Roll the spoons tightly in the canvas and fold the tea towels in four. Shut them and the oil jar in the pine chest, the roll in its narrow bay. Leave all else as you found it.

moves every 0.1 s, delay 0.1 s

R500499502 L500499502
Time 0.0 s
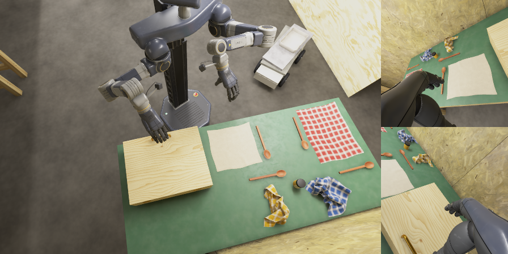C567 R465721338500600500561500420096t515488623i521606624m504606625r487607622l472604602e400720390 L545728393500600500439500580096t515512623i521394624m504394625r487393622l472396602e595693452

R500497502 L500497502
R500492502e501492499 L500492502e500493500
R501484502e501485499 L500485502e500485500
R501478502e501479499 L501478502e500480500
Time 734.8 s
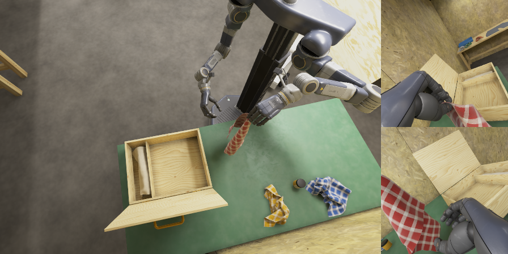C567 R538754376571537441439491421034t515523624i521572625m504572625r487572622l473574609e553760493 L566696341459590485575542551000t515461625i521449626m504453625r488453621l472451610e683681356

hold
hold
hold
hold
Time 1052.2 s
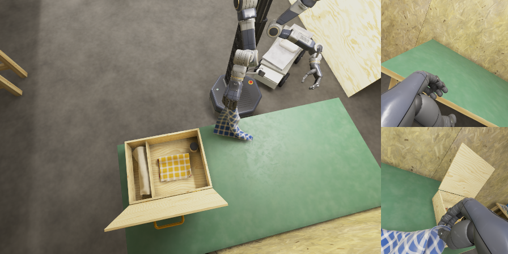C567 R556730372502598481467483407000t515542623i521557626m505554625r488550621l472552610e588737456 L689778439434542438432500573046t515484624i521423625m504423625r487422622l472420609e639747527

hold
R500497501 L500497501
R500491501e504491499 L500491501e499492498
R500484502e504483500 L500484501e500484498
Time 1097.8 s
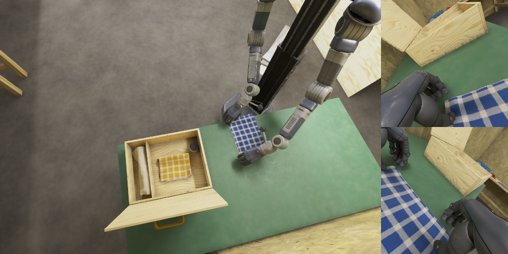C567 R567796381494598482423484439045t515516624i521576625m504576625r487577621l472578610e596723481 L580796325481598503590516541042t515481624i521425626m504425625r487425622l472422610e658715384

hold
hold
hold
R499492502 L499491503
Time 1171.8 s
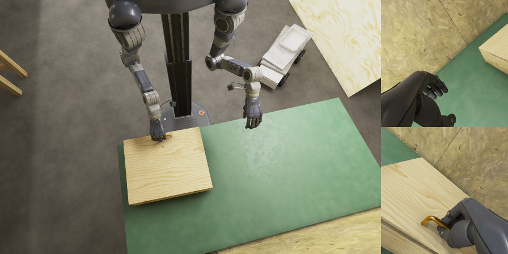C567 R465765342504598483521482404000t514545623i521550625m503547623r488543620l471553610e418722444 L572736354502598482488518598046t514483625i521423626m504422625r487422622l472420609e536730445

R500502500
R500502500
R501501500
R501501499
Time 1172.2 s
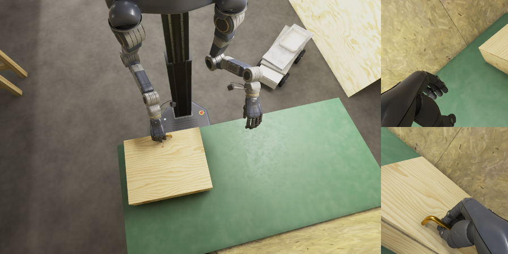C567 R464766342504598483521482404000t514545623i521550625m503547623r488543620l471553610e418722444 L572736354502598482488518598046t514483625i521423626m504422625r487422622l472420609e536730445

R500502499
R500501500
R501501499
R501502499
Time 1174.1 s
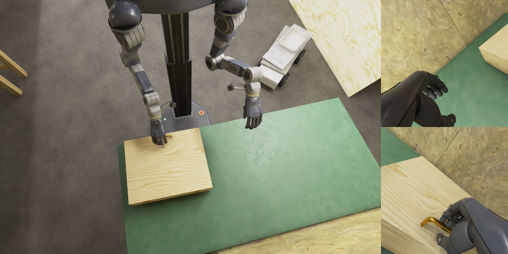C567 R465768342505598482521481404023t515530623i522569626m503567625r487568622l472570609e418722444 L572736354502598482488518598046t514483625i521423626m504422625r487422622l472420609e536730445

Rt501490502i499499500r500501500
hold
Rt501492502
Rt500492502
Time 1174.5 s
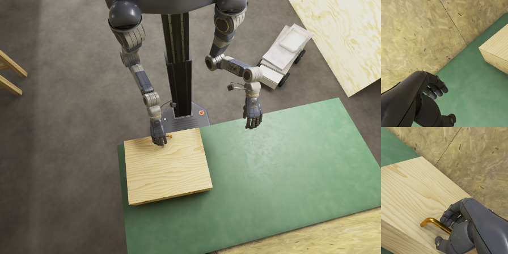C567 R465767342505598482520481404030t515525624i521569626m504570625r488570622l472572609e418722444 L572736354502598482488518598046t514483625i521423626m504422625r487422622l472420609e536730445

hold
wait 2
R499500504
R499495505501501501500
R498486506
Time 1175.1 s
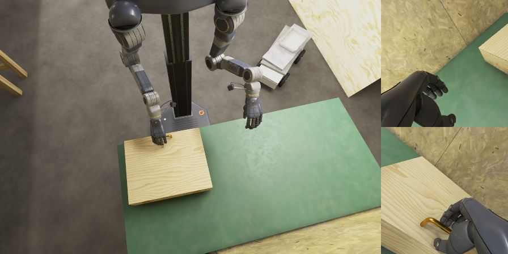C567 R465766342504598483520483404035t515519625i521569626m504570625r488570622l472572609e418722444 L572737354502598482488518598046t514483625i521423626m504422625r487422622l472420609e536730445

R498478508t500503500
R498475509t500506499
R498476509t500503499i500503499m500503500r500503500l500503500
R498476509
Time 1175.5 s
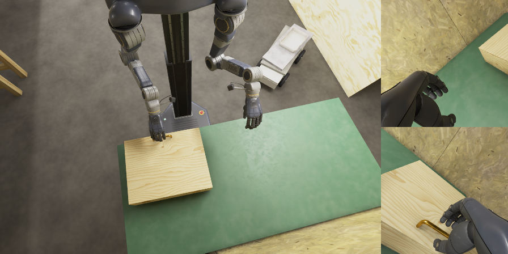C567 R464756346504598483520482404032t515522625i521570626m504570625r488571622l472572609e416720446 L572736354502598482488518598046t514483625i521423626m504422625r487422622l472420609e536730445

R498476509t500498500i500503500m500503500r500503500l500503500
R498476509t500496500i500504500m500504500r500504500l500504500
R498476509i500504500l500504500
R498476509t500494500i500506500m500505500r500505500l500506500
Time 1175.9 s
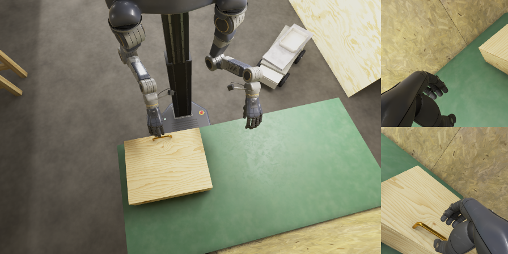C567 R463747349504598483520482404039t515520625i521574625m504574625r487575622l472576609e416720448 L572736354502598482488518598046t514483625i521423626m504422625r487422622l472420609e536730445

R498477509t500497500i500503500m500503500r500503500l500503500
R498481507t500494500i500506500m500506500r500506500l500505500
R498486505l500504500
R499492503
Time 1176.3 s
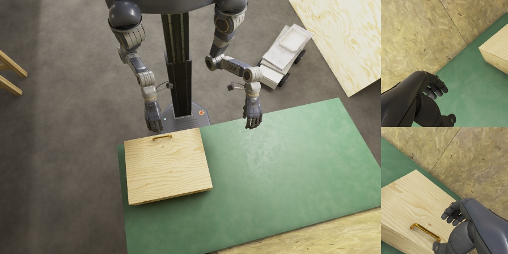C567 R462738352504598483520482404052t515513625i521581625m504581625r487581622l472583609e416720448 L572736354502598482488518598046t514483625i521423626m504422625r487422622l472420609e536730445

hold
hold
hold
R500500501
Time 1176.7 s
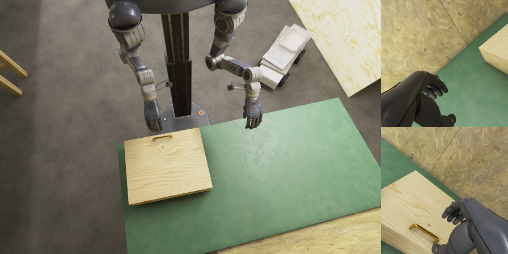C567 R462737352504598483520483404055t515512625i521582625m504582625r487582622l472584609e416720448 L572736354502598482488518598046t514483625i521423626m504422625r487422622l472420609e536730445

hold
R500500501
hold
R500500501
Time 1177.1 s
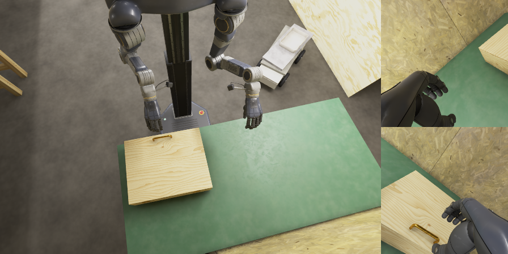C567 R462737352504598483520483404055t515512625i521582625m504582625r487582622l472584609e416720448 L572736354502598482488518598046t514483625i521423626m504422625r487422622l472420609e536730445

hold
R500500501
hold
hold
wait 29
done
